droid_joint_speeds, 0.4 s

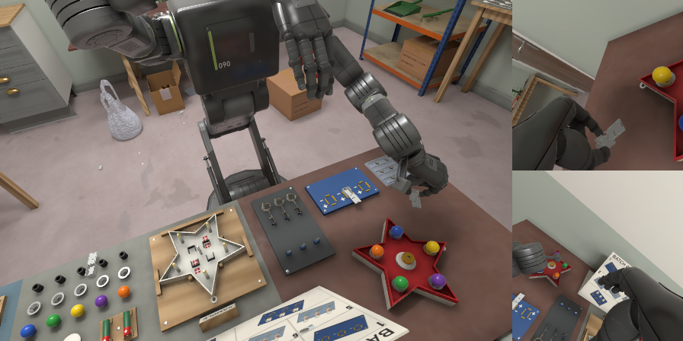R joints 122 14 -81 98 -97 97 -97, 436 28 1188, 0 0 -100, 100 0 0, 96, tips 15 -12 123, 21 106 124, 4 106 125, -13 107 122, -28 104 102. L joints 53 22 -39 78 4 -109 66, 574 291 857, -16 13 -98, -62 -78 0, 7, tips 15 -31 125, 16 -62 126, 7 -44 66, -10 -41 59, -22 -41 53. Torso joints 281. Base. Camera 817 -205 1420, -65 20 -74, 37 93 -8

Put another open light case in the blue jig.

[0.00, 0.00, 0.00, 0.00, 0.00, 0.00, 0.00, 0.00, 0.000, 0.000, 0.000, 0.000, 0.000, 0.000, 0.000, 0.000, 0.000, 0.000, 0.000, 0.000, 0.000, 0.000, 0.000, 0.15, 0.09, -0.37, 0.06, 0.35, -0.22, 0.54, 1.00, 0.000, 0.000, 0.000, 0.000, 0.000, 0.000, 0.000, 0.000, 0.000, 0.000, 0.000, 0.000, 0.000, 0.000, 0.000, -0.002, 0.000, 0.000, 0.000]
